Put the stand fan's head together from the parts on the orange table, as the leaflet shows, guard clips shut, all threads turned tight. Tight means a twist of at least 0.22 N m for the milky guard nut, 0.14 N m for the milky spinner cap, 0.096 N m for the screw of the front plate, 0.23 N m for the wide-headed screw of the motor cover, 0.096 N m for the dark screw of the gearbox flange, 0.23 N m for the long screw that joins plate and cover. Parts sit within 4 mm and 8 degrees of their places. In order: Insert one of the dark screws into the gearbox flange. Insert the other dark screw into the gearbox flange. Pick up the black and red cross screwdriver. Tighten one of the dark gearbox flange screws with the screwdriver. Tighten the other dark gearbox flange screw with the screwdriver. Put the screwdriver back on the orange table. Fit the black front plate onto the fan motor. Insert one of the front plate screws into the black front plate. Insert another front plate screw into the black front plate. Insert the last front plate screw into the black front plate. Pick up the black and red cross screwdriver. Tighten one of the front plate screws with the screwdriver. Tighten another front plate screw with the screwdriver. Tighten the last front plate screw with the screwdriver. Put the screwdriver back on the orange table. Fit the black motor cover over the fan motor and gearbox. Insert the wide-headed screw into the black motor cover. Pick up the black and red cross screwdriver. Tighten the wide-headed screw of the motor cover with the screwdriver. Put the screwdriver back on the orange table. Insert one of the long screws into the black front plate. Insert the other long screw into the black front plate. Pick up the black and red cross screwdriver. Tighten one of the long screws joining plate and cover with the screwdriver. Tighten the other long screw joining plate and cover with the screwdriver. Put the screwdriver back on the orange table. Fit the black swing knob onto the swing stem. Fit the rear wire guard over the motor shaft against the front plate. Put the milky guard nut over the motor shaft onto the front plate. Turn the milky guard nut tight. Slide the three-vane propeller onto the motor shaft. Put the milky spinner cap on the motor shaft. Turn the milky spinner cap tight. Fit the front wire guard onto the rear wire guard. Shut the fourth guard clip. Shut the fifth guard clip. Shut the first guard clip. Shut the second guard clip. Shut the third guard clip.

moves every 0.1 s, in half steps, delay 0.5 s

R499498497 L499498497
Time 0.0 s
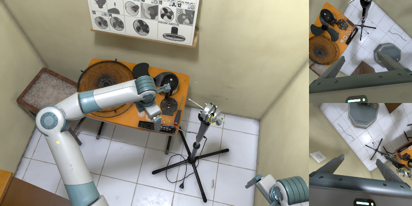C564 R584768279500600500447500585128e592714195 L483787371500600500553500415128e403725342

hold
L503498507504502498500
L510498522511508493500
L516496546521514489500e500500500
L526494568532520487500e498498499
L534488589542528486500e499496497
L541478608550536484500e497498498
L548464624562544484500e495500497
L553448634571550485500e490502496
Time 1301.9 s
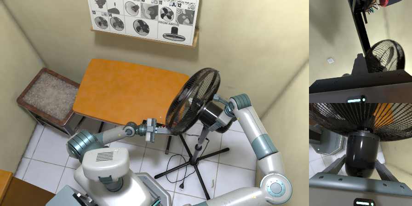C564 R566823381486598513565499576108e595759289 L520863381599491490509483598000e374892369

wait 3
L481506504497500501500
L457518513492502502500
L429522534482504506500
L414516555472508511516
L427488568460512520500
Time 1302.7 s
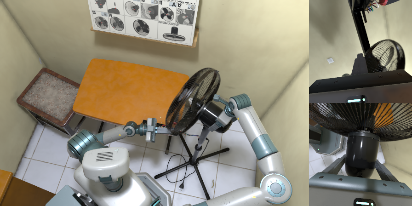C564 R566823381486598513565499576108e595759289 L521863382599492489509483598000e374892369

L448462571446516525533
L470436571436520531500
L482420574427524534516
L488410575422526538500
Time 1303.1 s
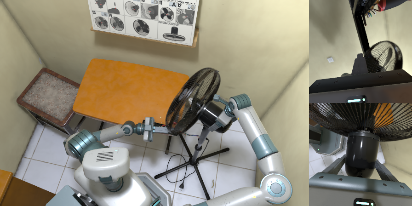C564 R566823381486598513565499576108e595759289 L514865385599493489511489599000e364885376

L492404577419526539515
L499400573418526541500
L507398568415526541511
L522396559415526541500
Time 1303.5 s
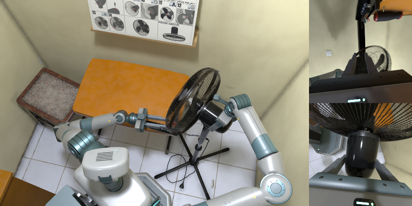C564 R566823381486598513565499576108e595760289 L506860396598502480519520596047e358870396

L535396550415526541511
L549398542416526540500
L557400538416526540504
L561412524427522534500
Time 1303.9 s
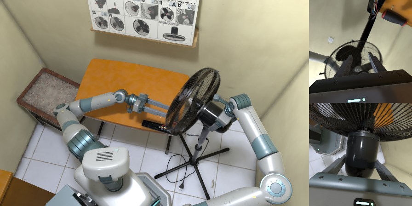C564 R566823381486598513565499576108e595759289 L505846408592510463522563574075e363856416

L562428506443518528500
L551452494462512519500
L534472491
hold
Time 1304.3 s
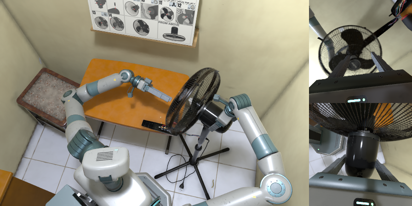C564 R566823381486598513564499576108e595759289 L511830417583509446512593534090e380849429

hold
hold
L499498497
hold
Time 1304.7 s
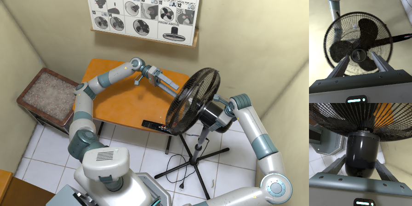C564 R566823381486598513564499577108e595759289 L520820419576503436499600504090e393846435

L504498493
L513500487
L519500481
L519500481
L514498485
hold
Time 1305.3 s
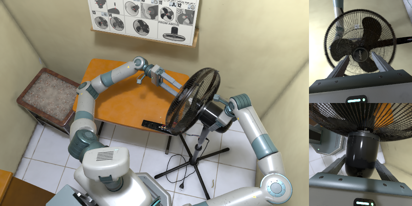C564 R566823381486598513564499576108e595759289 L521819418576502435498600502090e394846435

hold
hold
L500498496501500498460
L500498496500500500460
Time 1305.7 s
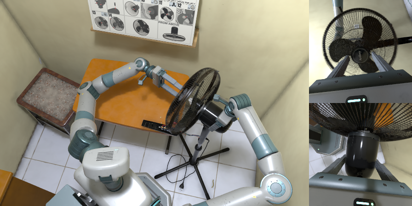C564 R566823381486598513564499576108e595759289 L524819416576502435498600502090e396846435

L500498496500500500460
hold
hold
L502500497502500501460
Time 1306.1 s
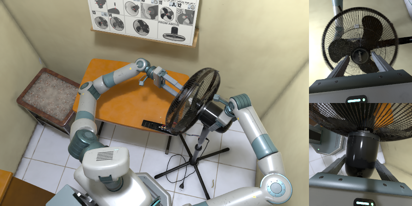C564 R566823381486598513564499576108e595759289 L524819416576502435499600502090e396847435

L502500497502500501490
L502500497502500501490
L503498495502500501490
hold
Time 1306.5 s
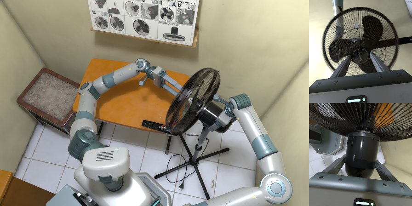C564 R566823381486598513564499577108e595759289 L524819416576501435499600501077e396847435

hold
hold
hold
R499498497502500501520
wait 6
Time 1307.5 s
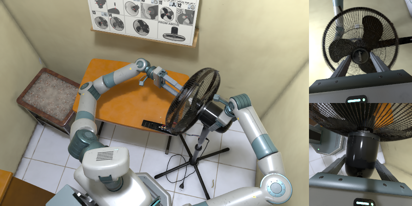C564 R565823381486598513564499576125e595759289 L524819416576501435499600501077e397847435

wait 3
R509458489
R515416483
R520380479e483446485
R513370475500500500472 L501500494
R491376466503500499500
R461392452507498500460
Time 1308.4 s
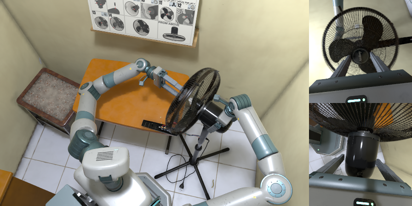C564 R565823381485598513564499576128e595759288 L524819416576501435499600501077e397847435

R429416439512498500460
R405438429513498501460
R390454427515500502463e495470436
R382462429515500502470e492468441
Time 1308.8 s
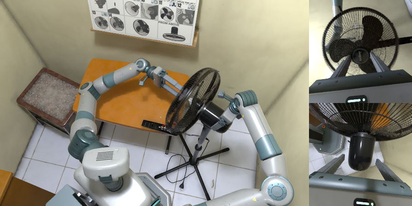C564 R568806378485598514565499576099e593751285 L524819416576501435499600501077e396847435

R375472436517500503500e489468453
R367484448517498503500e486470473
R362498464516498505500e483470494
R359508476514498504500
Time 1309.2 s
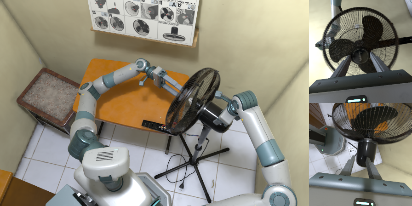C564 R557793369485597520564494577022e592745275 L524819416576501435500600501077e396847435

R356516485514498504500
R355520490515498502500
R359526495514498504500
R369530503512498503500e450450561
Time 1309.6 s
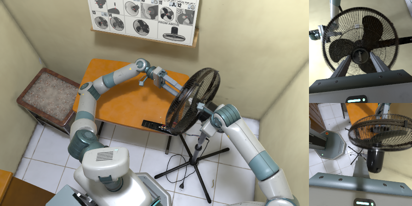C564 R538789360485595528564487576000e590739269 L524819416576501435499600501077e396847435

R392540518510498504500
R417548531
R440556540
R455556542
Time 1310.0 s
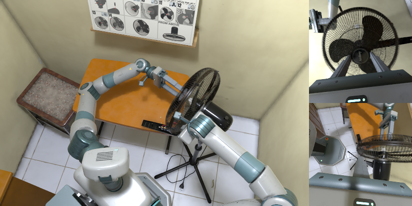C564 R515791359484592536564482575000e584732275 L524819416576501435500600501077e396847435

R471540531
R485522517502500501500
hold
hold
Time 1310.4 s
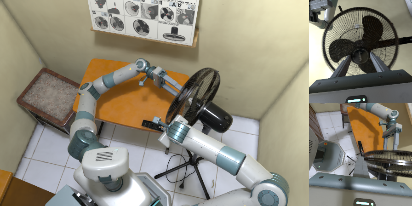C564 R499798362483590540563479574000e577727286 L524819416576501435500600501077e397847435

hold
hold
R510502506
R521506511
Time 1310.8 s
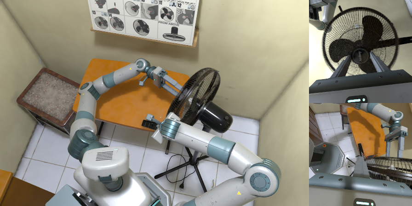C564 R494804367483590540563479574000e575727293 L524819416576501435500600501077e397847435

R530508505
R533506492
R529502483e519510474
R525502483
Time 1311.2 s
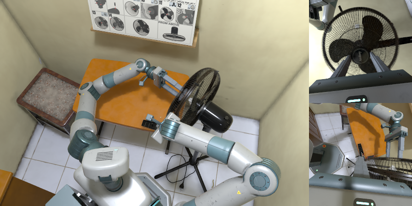C564 R494804368483590540563479574000e575727293 L524819416576501435500600501077e397847435

R524502489
R522502495
R521504501
R518504504
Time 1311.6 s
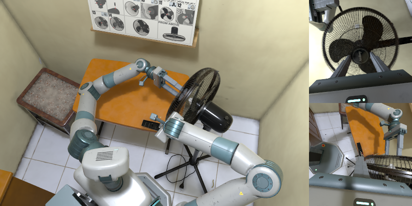C564 R499805368482590540563479574000e578730291 L524819416576501435500600501077e397847435

R514502504
hold
hold
hold
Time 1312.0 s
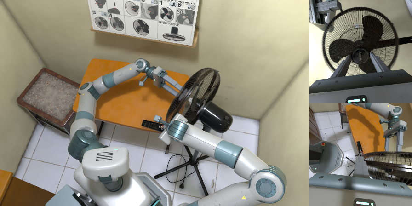C564 R502806367482590540563479574000e580731288 L524819416576501435500600501077e397847435

R504500500
R506500501
hold
hold
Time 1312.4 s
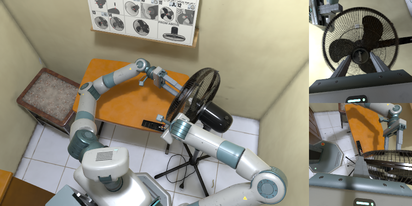C564 R504806368482590540563479575000e581732288 L524819416576501435500600501077e397847435

R492494486
R481482469
R475456456
R476428452
R479410451e483462452
R484408454
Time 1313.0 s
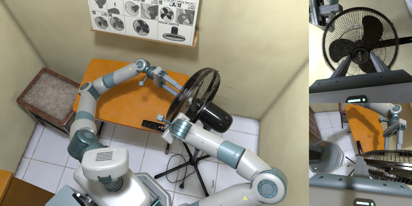C564 R504806368482590540563480575000e581733288 L524819416576501435500600501077e397847435

R491430466
hold
R497484489
hold
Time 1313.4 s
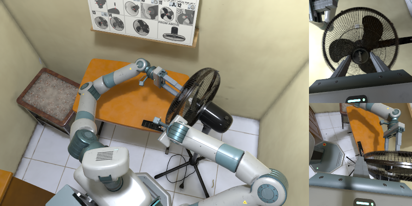C564 R500798361483590541563479574000e579728283 L524819416576501435500600501077e397847435

hold
hold
L503498495502500501523
hold
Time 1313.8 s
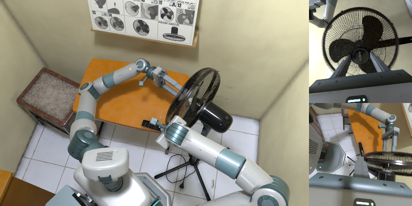C564 R499789358483590540563479574000e577724278 L524819416576501435500600501077e397847435

hold
hold
hold
hold
R507476478 L485498509
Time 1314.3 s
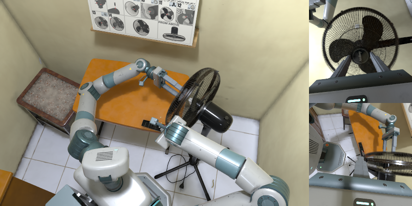C564 R499789357483590540563479574000e577724278 L524819416576501435499600501100e397847435

R513454461500500500536 L465498523
R519434443 L433496536
R520428434500500500540 L408494542
R521426433500500500540e509498425 L389496546
R520428434500500500540 L390496544
R515446450 L416496532
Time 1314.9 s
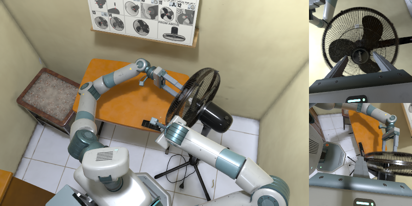C564 R499788356482590540563479574000e578724275 L523819416576501435499600501100e395847435

hold
hold
hold
hold
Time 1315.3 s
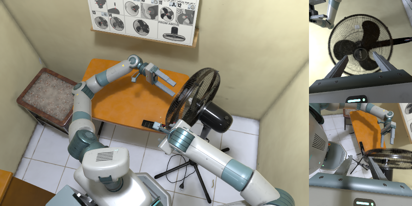C564 R502777347482590541564479574089e579724264 L509819424577502436499600502100e382843433

hold
hold
R499498497
hold
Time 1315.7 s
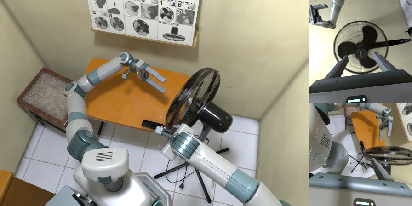C564 R504771342482590541564479574090e579724260 L501819427576502436499600502100e378842432

L500498496
hold
hold
hold
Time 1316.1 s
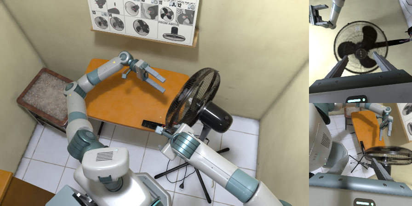C564 R504771342482590541563479574090e579724260 L501819427576502435499600502100e378842432

hold
hold
hold
hold
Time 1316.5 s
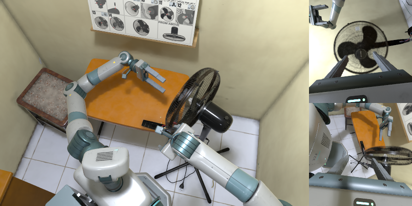C564 R504771342482590540563479574090e579724260 L501819427576502435499600502100e378842432

done
